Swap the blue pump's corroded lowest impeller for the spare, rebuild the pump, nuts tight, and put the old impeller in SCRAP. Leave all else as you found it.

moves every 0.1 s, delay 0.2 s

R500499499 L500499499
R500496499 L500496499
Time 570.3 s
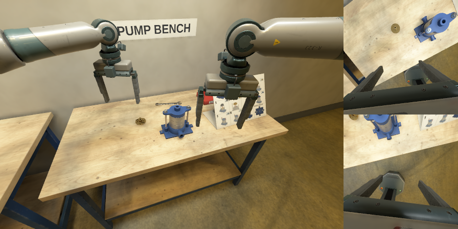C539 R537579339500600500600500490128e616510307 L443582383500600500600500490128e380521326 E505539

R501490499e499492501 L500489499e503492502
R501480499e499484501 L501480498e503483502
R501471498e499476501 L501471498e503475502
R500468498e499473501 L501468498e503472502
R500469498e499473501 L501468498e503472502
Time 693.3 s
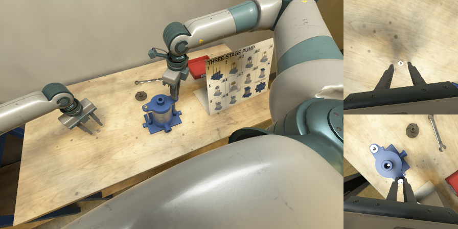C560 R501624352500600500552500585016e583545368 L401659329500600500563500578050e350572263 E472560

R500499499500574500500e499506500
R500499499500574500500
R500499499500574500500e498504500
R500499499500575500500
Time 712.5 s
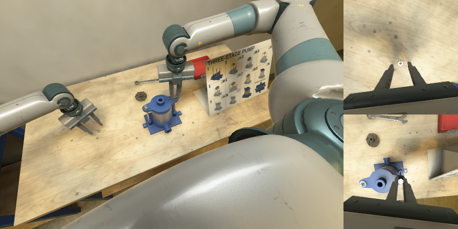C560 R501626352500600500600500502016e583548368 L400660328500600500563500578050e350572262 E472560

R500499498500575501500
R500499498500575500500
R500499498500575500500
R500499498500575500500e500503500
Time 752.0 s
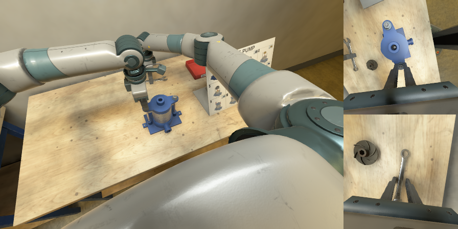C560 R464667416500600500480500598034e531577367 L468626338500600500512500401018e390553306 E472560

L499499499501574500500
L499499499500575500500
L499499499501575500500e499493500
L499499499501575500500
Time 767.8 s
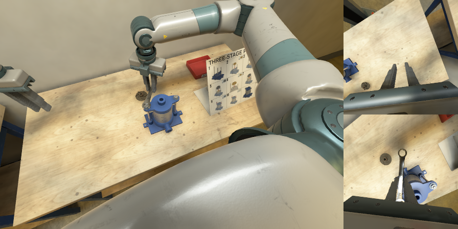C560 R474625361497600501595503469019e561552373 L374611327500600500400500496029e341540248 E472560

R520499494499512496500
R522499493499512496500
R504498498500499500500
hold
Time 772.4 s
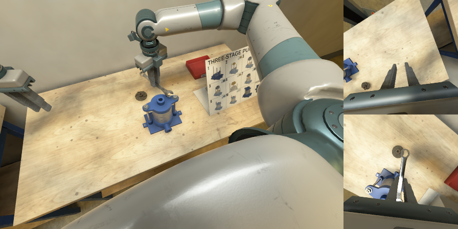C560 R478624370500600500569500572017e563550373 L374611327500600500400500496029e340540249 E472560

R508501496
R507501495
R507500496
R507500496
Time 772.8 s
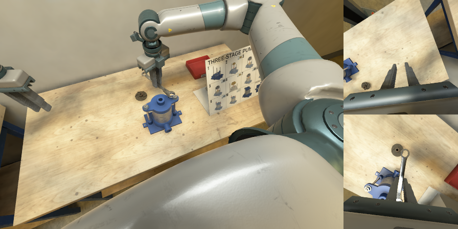C560 R480624369500600500570500571017e565550372 L374611327500600500400500496029e340540249 E472560

R507499496
R508499495
R507499496
R505499497
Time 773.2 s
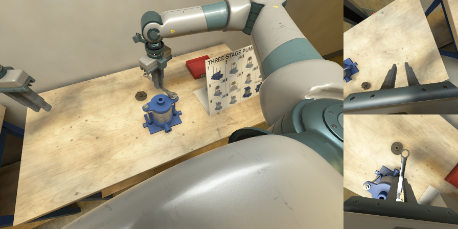C560 R482625368500600500570500571017e567550372 L373611327500600500400500496029e340540249 E472560

hold
hold
R506498504500509500500
R512498509500518500500
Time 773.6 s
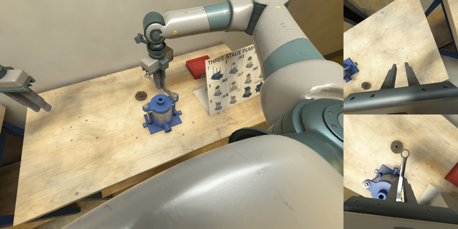C560 R484625367500600500570500571017e569550372 L373611327500600500400500496029e340540249 E472560

R517498512500526500500
R521499514500530500500
R524499514500532499500
R525499512500533499500
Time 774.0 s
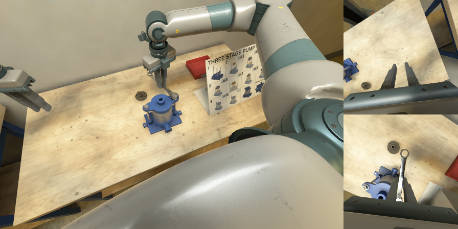C560 R486625369499600500579501562018e572550371 L374611327500600500400500496029e340540249 E472560

R527499510500533499500
R528499508500533499500
R529499506500533499500e522499493
R529499504500533499500e522497493
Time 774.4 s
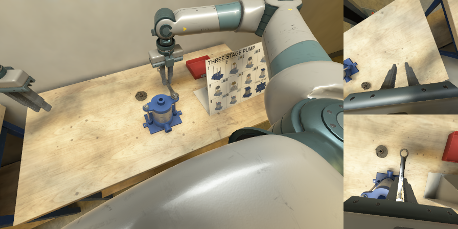C560 R492625373499600500594501533018e578551369 L374611327500600500400500496029e340540249 E472560

R530499501500533499500
R530499499500532498500
R529499497500531498500
R528499495500529498500
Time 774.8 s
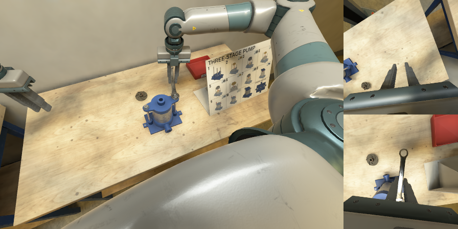C560 R500625375498600500600502500018e586550367 L374611327500600500400500496029e340540249 E472560

R525499494499526498500
R522499493499522498500
R519499493499518498500
R517499493499515498500
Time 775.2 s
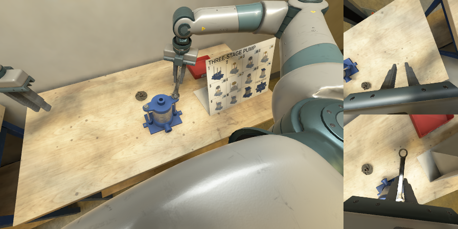C560 R506624374498600501596502471019e593550364 L374611327500600500400500496029e340540248 E472560

hold
hold
hold
hold
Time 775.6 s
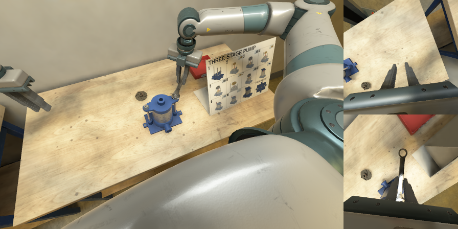C560 R509624373497600501590503457019e596550362 L374611327500600500400500496029e340540248 E472560

R503500498499496497500
R498499501499489497500
R497499503499489498500
R498500506
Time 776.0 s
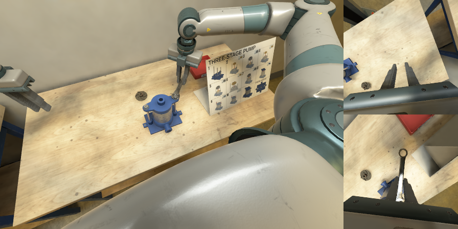C560 R509624373498600501591502458018e596551362 L374611327500600500400500496029e340540248 E472560

R499499511
R500499516500497500500
R495497518500493500500
R487496517501486500500
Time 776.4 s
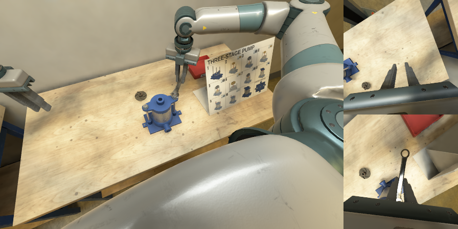C560 R508625376500600500594500465017e593551364 L373611328500600500400500496029e340540249 E472560

R474495512501474500500e471496512
R461496506501463500500e461496515
R453497498501455500500
R450498490501452500500
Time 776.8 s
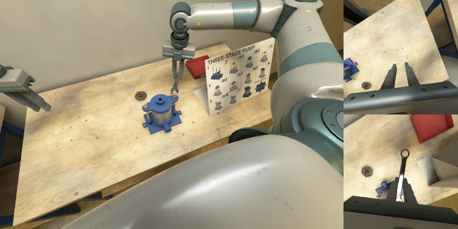C560 R503624381500600500599500483017e588550365 L373611327500600500400500496029e339540249 E472560

R451498482501451500500
R455498477500452500500
R464498476500458500500
R474499479500467501500
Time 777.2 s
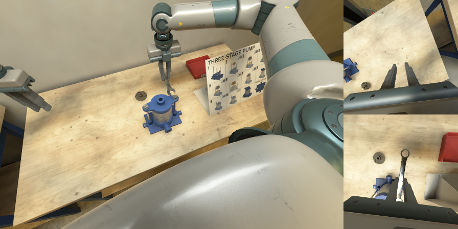C560 R488624378500600500594500535017e574550370 L374611327500600500400500496029e340540249 E472560

R485499485500480501500
hold
hold
hold
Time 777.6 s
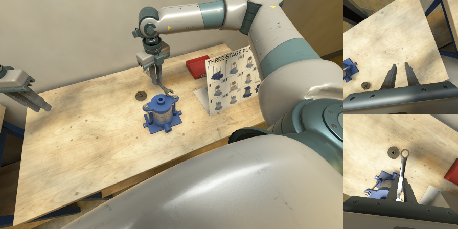C560 R479624373500600500576500565017e565550372 L374611327500600500400500496029e340540249 E472560

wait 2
R503498499
R505497498500501499500
R507497497
R508497496
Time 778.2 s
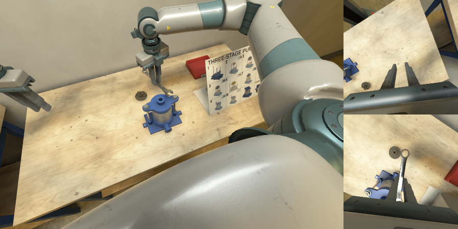C560 R479624372499600500575500566017e564550372 L374611327500600500400500496029e340540249 E472560

R508498495500501500500
R507499495
R507501495
R507502495
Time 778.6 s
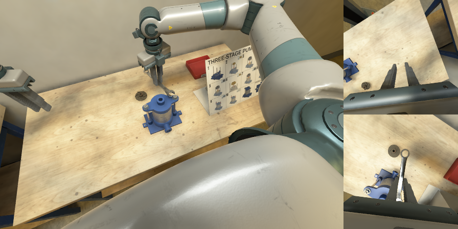C560 R481623371500600500576500565017e566550372 L374611327500600500400500496029e340540249 E472560

R507501495
R507500495
R507499495
R507499495
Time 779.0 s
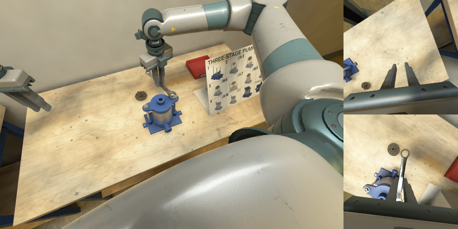C560 R483624370500600500576500565017e568551372 L373611327500600500400500496029e340540249 E472560

R506498496
hold
R502499498
hold
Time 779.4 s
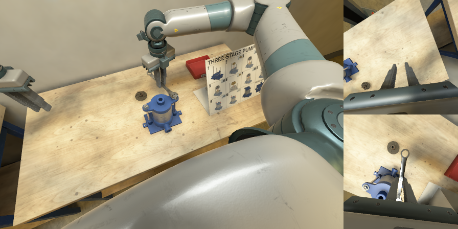C560 R485624369500600500576500565017e570551371 L373611327500600500400500496029e340540249 E472560

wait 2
R507498503500509500500e503498499
R513498508500518500500e509497498
R518498510500526500500
R523499513500530499500
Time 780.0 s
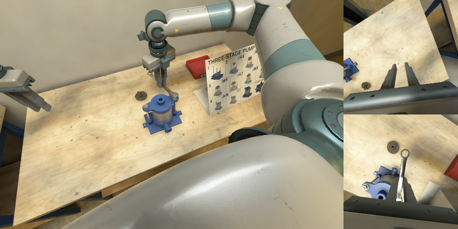C560 R486624369500600500577500564017e571551371 L374611327500600500400500496029e340540249 E472560

R528499515501533498500
R530499514501532498500
R526499511501524498500
hold
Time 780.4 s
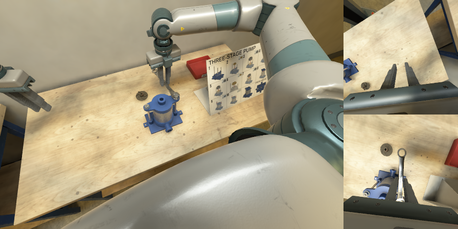C560 R490624372499600499591502542020e577550370 L374611328500600500400500496029e341540249 E472560

R514499504501508497500
hold
hold
hold
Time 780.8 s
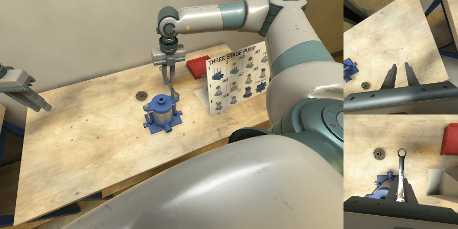C560 R493624373498600499597503525020e581551369 L374611327500600500400500496029e341540249 E472560

R513499504501505497500
R515499504501507497500
R517499504501510497500
R518499504501511497500
R518499504501511497500
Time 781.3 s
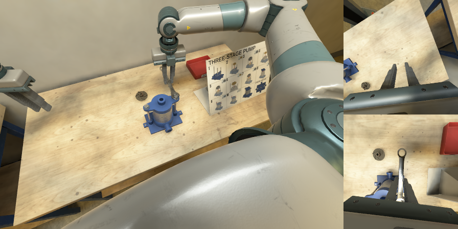C560 R494624373498600499597502523020e581551369 L374611327500600500400500496029e341540249 E472560

R518499504500511497500
R518499503500511497500
R519499503500512497500
R519499503501512496500
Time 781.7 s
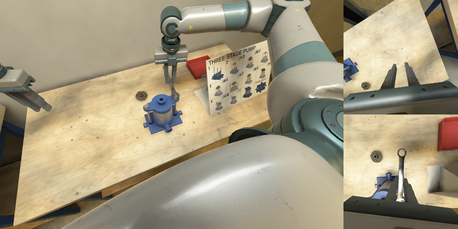C560 R496624374497600500599503514020e583551368 L374611327500600500400500496029e341540249 E472560

R520499502501512496500
R520499502501512496500
R520499502500512496500
R520499501500512496500
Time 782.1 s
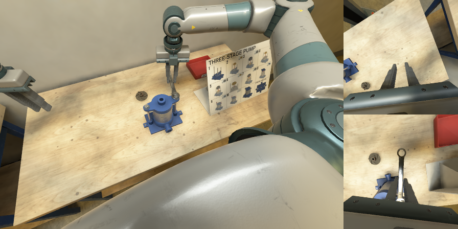C560 R498624374497600500600503505020e585551367 L374611327500600500400500496029e341540249 E472560

R521499501500512496500
R521499501500512496500
R521499500500512496500
R521500500500512496500
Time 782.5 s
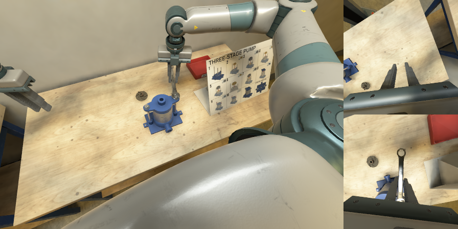C560 R500624374497600500600503496020e588551366 L374611327500600500400500496029e341540249 E472560

R521500499500512496500
R522500499499512496500
R522500498499512496500
R522500498499512496500
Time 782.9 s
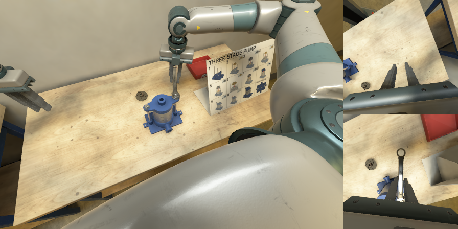C560 R502624374497600500599503487020e590551365 L374611327500600500400500496029e341540249 E472560

R522500497499512496500e503496499
R503499499500499500500e495502502
Re493501503
hold
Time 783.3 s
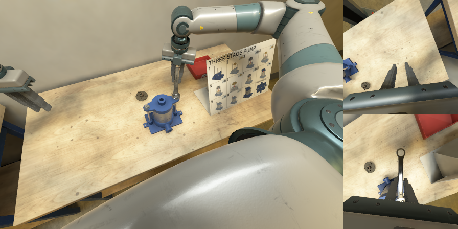C560 R504624374497600500597503477021e592551364 L374611327500600500400500496029e341540248 E472560

hold
hold
hold
R500498499500495497500
